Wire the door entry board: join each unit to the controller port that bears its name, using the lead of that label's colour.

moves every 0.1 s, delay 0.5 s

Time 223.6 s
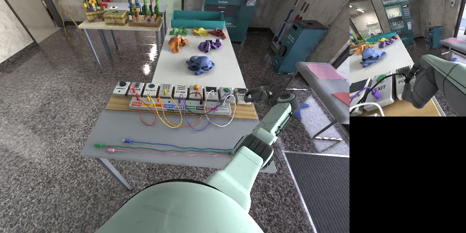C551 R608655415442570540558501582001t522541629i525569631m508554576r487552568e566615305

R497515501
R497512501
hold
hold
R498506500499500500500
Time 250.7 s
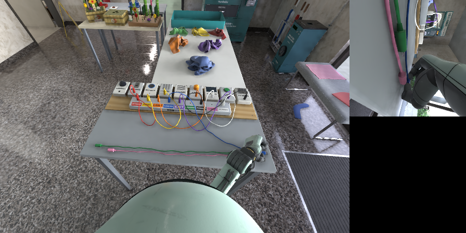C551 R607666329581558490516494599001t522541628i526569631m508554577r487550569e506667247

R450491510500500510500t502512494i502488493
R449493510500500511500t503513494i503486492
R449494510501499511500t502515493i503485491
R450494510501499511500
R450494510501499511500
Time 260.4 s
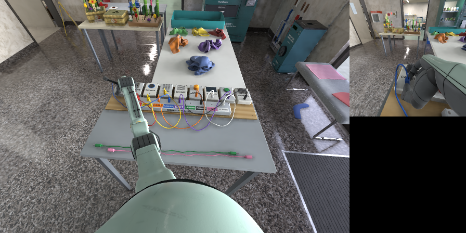C551 R411658433443581513518497598004t523539629i525570631m508554575r486551567e472629316

Rt499502500i499500500m500499508r500499507
Rt499502500m500500506r500500505
hold
Rm500501502r500500502
hold
R500500501500500500500
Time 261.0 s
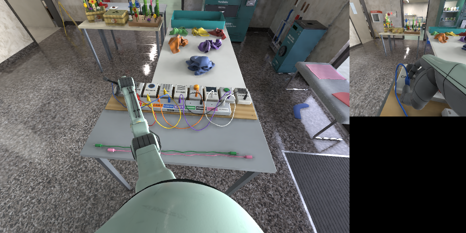C551 R411658433443581513518497598011t523535629i524577631m508552584r487548575e472629316

R499495501499500495500
R498489500497499489500
R498485500496500485500
R499486500496500484500
R499489500496500483500
R499491500496500483500
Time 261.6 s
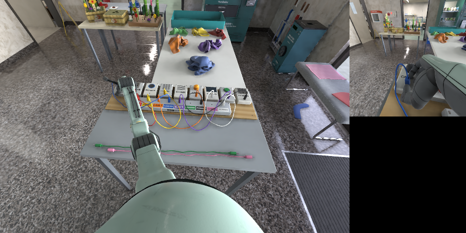C551 R411658433445582513519497598009t523536629i523577631m508553589r487549579e471628317

R499494499497500485500
R499496499497500488500
R500498499498500493500
R500499500500500497500
hold
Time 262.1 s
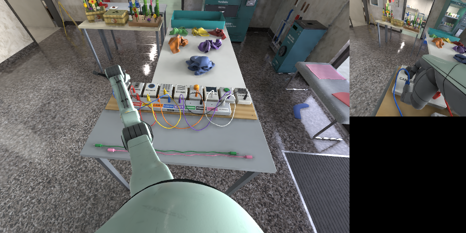C551 R411652433471595506518499598009t523536629i523577631m508553589r487549579e462614323

Rt499501500i500498500
Rt500504500i501495500
Rt500504500i501495500
Ri501495500
Rt500502500i501495500
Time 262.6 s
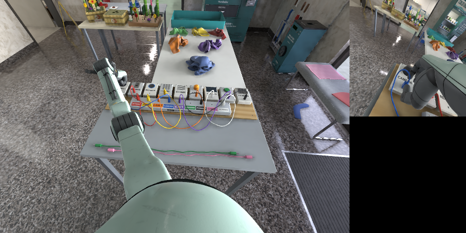C551 R412651432486599503518500598009t523536629i523577631m508553589r487549579e458608325

Ri500495500
Rt500503500i500495500
Rt499504500i500495500
Rt500505500
Rt500505500i500499500
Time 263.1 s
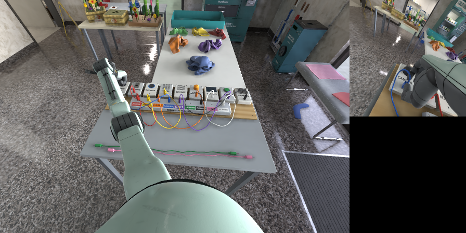C551 R412651432486599503518500598002t522540629i525570631m508553589r487549579e459608325

Rt501503498i501496498
Rt501505496i502493496m500500497r500500497
Rt501508495i502490494m500500496r500500496
Ri501491495m500500496
Rm500500496r500500497
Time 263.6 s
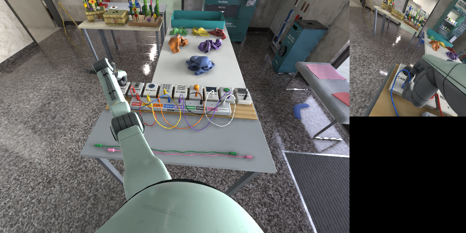C551 R412650432485599503518500598000t522544630i525565632m508553589r487549579e458608325

Rm500500496r500500497
Rm500500496r500500497
Rt501510495i502489494m500500496r500501497
R501501500t502514492i503485491m500500496r500501497
R501503500t502515492m500500497r500501497
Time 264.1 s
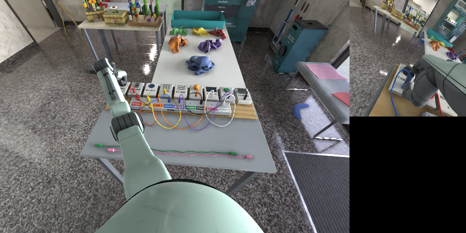C551 R412650432486599503518500598000t522544629i525565631m508553585r487549576e459608325

R500507500m500501497r500501497
R500511500
R499515499499500500500r500501498
R499519499
R499522499
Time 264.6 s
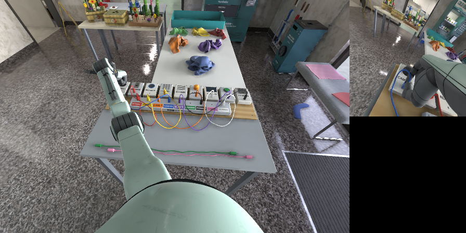C551 R412650432485599503518500598000t522544629i525565631m508553578r487550571e459608325

R499521499
R499522499
hold
hold
R499511500499500500500
